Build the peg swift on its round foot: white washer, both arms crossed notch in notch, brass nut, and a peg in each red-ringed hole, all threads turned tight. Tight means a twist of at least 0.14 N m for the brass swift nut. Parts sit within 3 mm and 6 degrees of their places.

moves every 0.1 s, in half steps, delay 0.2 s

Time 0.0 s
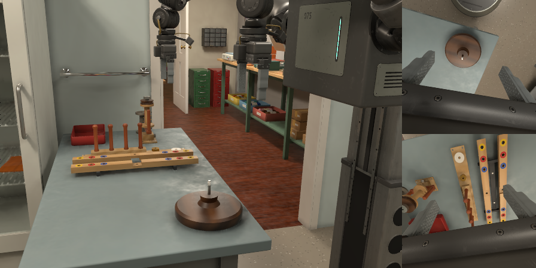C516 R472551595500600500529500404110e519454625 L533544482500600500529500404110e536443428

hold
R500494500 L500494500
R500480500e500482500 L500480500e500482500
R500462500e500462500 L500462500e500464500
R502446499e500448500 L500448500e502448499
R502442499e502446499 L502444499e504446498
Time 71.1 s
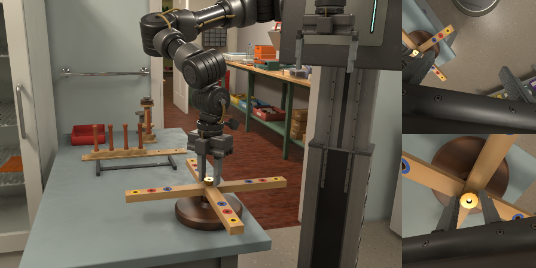C516 R508600477500600500582500442038e473508520 L577527481500600500587500450110e616427443

R500498500500452500500
R500500500500406500500
R500500500500378500500e501478488
R499500498500370500500
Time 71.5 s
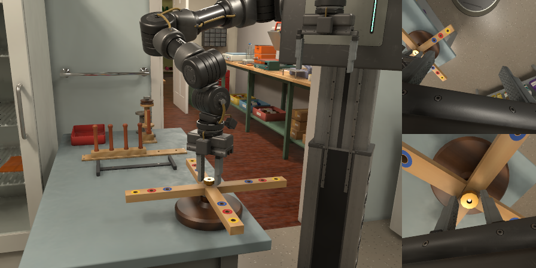C516 R508600477500600500594500467038e473507519 L577527481500600500587500450110e616427443

R499498498500368500500
R500500500500370500500
R500500500500370500500e503476487
R500500500500370500500
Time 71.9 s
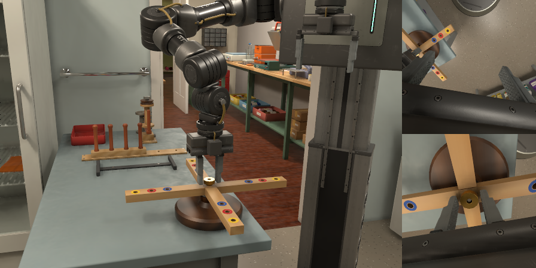C516 R508600477500600500587500550038e473503517 L577527481500600500587500450110e616427443

R500498500498370501500
R503500501500370500500
R500500500500370500500e504476487
R500500500500368500500
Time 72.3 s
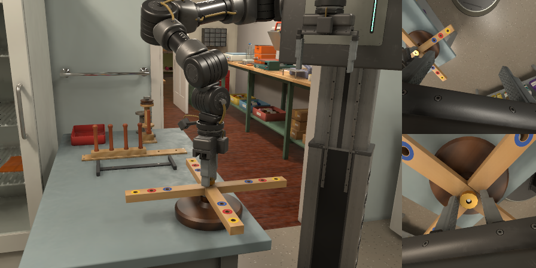C516 R508600477500600500520500598038e473499515 L577527481500600500587500450110e616427443

R500498500500370500500
R500500500500370500500e506474486
R500500500500370500500
R500500500500368500500e504486491
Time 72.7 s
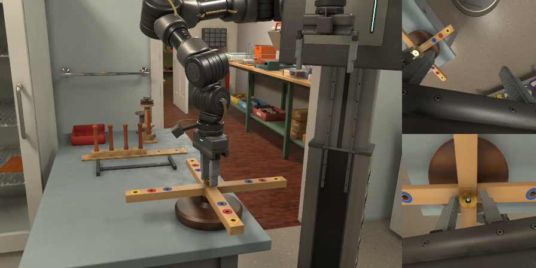C516 R508600477500600500439500579038e475494513 L577527481500600500587500450110e616427443

R500500500500370500500
R500500500500370500500e500500500
R500498500500368500500e497500504
R500500500500370500500
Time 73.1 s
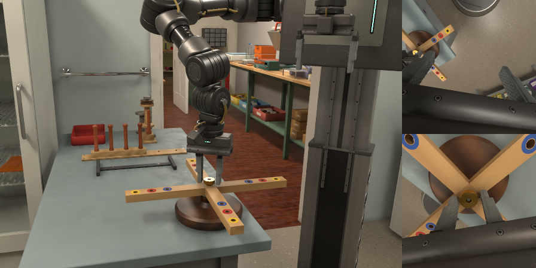C516 R508600477500600500400500505038e475492511 L577527481500600500587500450110e616427443

R500500500500370500500e497502504
R500500500500378500462
R500500500500418500500
R500500500500462500500
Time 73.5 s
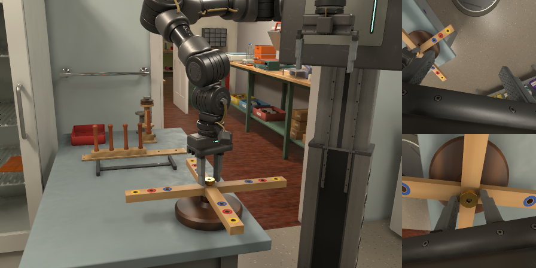C516 R508600477500600500430500429033e475492511 L577528481500600500587500450110e616427443

hold
R501500502500506500500
R500500500500546500500
R500500500500590500500
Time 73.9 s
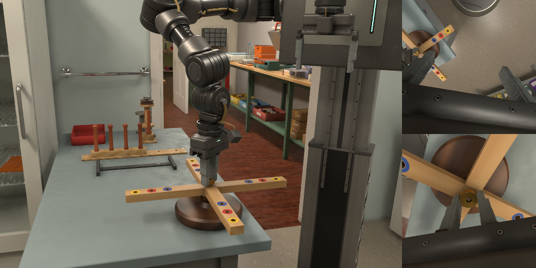C516 R508600477500600500442500419027e475492511 L577527481500600500587500450110e616427443

R500500500500620500500
R500500500500628500500
R500500500500628500500
R500500500500628500500
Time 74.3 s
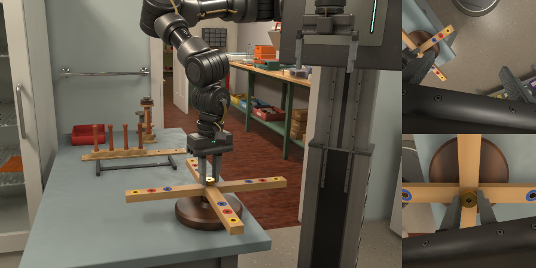C516 R508600477500600500404500473027e474496513 L577527481500600500587500450110e616427443

R500500500500628500500e496518511
R500500500500628500500
R500500500500628500500
R500500500500626500500
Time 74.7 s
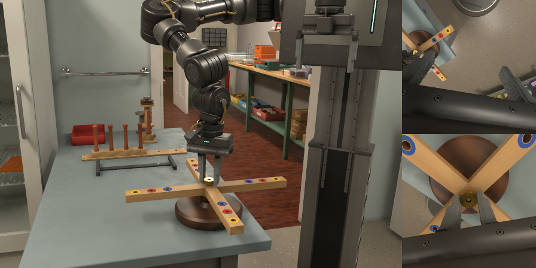C516 R509600477500600500416500554027e474500516 L577527481500600500587500450110e616427443

R498500501500628500500
R498500501500628500500e498518510
R498500501500628500500
R498500501500622500500
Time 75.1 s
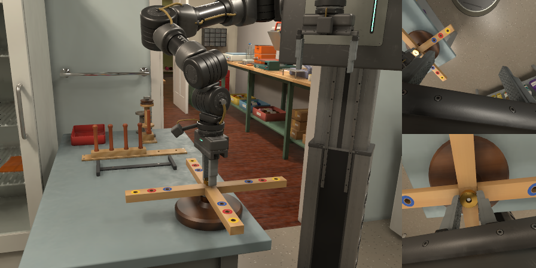C516 R509600477500600500484500599027e473505518 L577527481500600500587500450110e616427443

R498500501500600500500
R498500501500572500500e501496497
R498500501500554500500e501486493
R499500503500548500500
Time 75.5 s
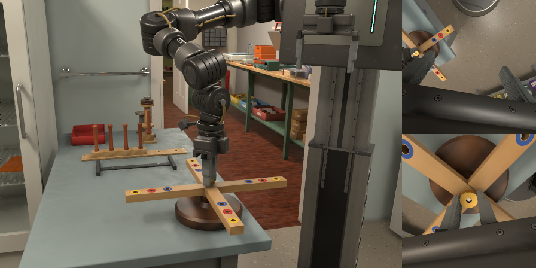C516 R509600476500600500548500588027e473507519 L577527481500600500587500450110e616427443

R499500503500548500500
R499500503500546500500
R499500503500536500500
R499500503500526500500
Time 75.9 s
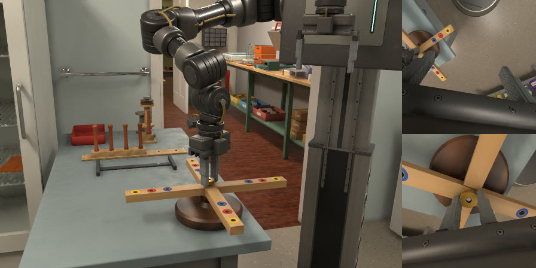C516 R509600476500600500573500568027e473507519 L577528481500600500587500450110e616427443

R499500503500518500500
R499500503500516500500e499494498
R500500500500496500500e500500500
hold
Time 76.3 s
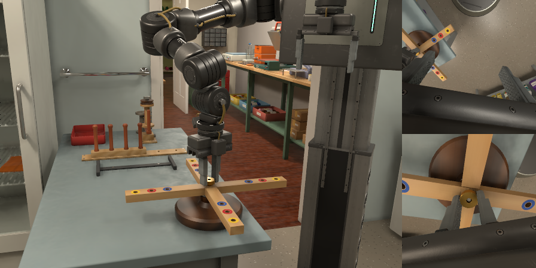C516 R508600476500600500581500559027e473507519 L577527481500600500587500450110e616427443

hold
R500500500500498500500
hold
R500500500500506500500
R500500500500522500500e500490496
R500500500500540500500e499484494
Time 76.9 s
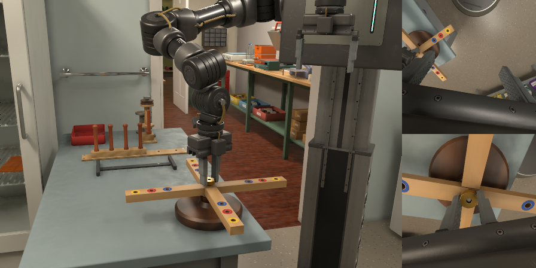C516 R508600476500600500579500561027e473507519 L577527481500600500587500450110e616427443

R500500500500498500500e500500500
Re500510504
hold
hold
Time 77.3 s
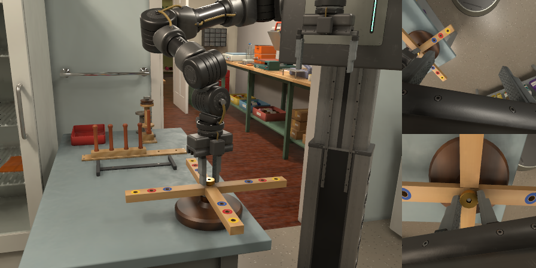C516 R508600476500600500583500556028e473507519 L577528481500600500587500450110e616427443

hold
R500500500500500500512
hold
hold
hold
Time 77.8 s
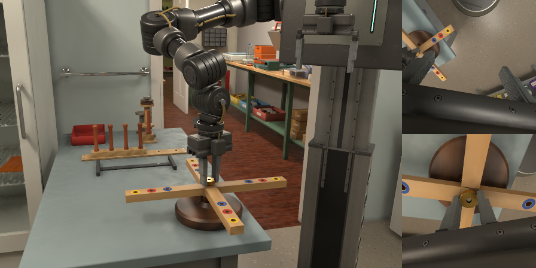C516 R508600476500600500581500559029e473507519 L577527481500600500587500450110e616427443

R500498500
R500486500e498486496
R498470501e495466494
R482450518e479446513
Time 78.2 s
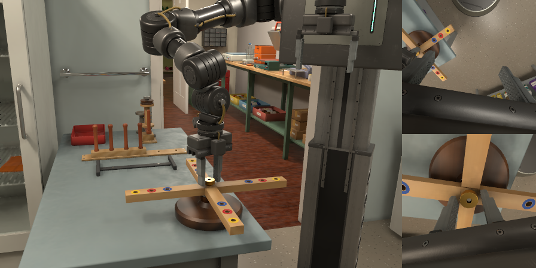C516 R508600476500600500581500559039e473506519 L577527481500600500587500450110e616427443

R460438545500498500500e462430541
R432446574504490503500e452432569
R413466595506478504500e451448589
R402484605507472505500
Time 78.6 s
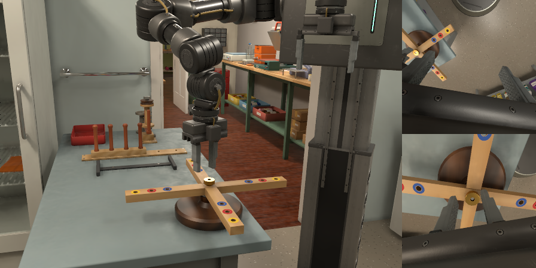C516 R502589483499600500580501561039e467494525 L577528481500600500587500450110e616427443

R399490606507474505500
R400492604505476506500
R400492604505478506500
R401492606504478504500e482480621
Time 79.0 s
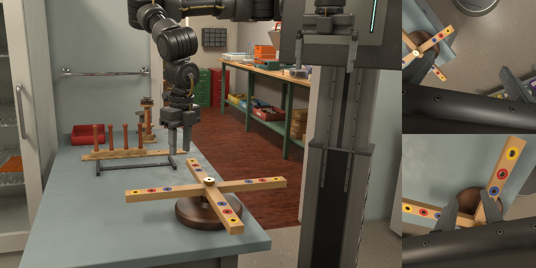C516 R483587503496600504568500573039e459490547 L577527481500600500587500450110e616427443

R401490606504478504500
R401492606504478504500
R402492603504478507500
R400492604504478507500
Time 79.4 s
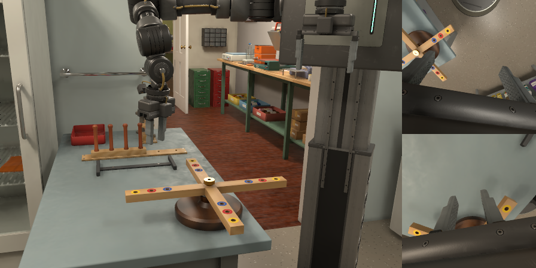C516 R464585523492600505557500582039e457487570 L577527481500600500587500450110e616427443

R400490604504478507500
R399490602504478507500
R400490604504478507500
R402492603504478507500
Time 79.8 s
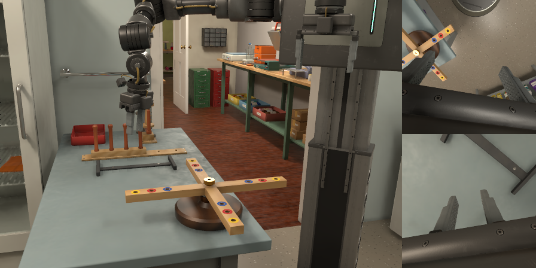C516 R445584543487599506544500590039e460486592 L577527481500600500587500450110e616427443

R400492604504476507500
R400492604504476507500
R401490601502478508500
R402492598503476510500
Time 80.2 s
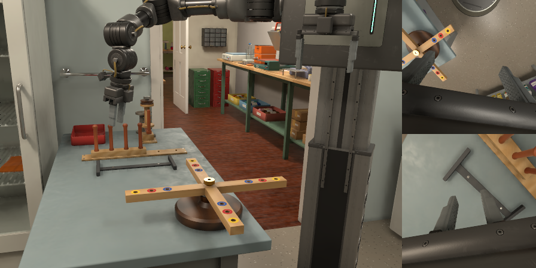C516 R426582563483598506530500595039e465487606 L577527481500600500587500450110e616427443

R404496595501472511500
R419506580502476508500
R435518566
R460526540
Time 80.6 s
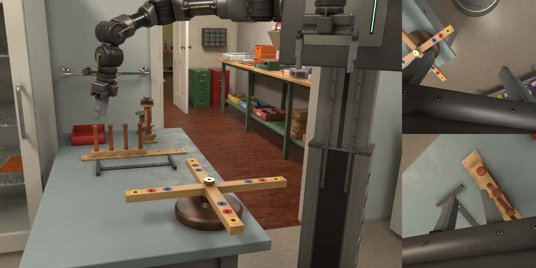C516 R409581581477597503515500599039e468487612 L577527481500600500587500450110e616427443

R480526519
R496518502
hold
hold
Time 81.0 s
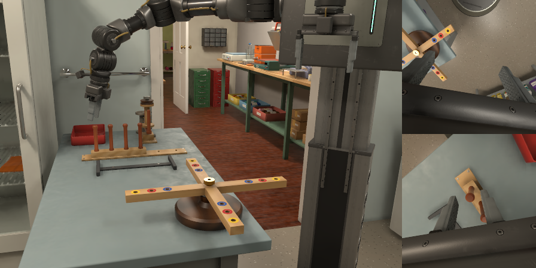C516 R403586587476597503513500599039e467488610 L577527481500600500587500450110e616427443

hold
R499500498
R499506498
R499520498
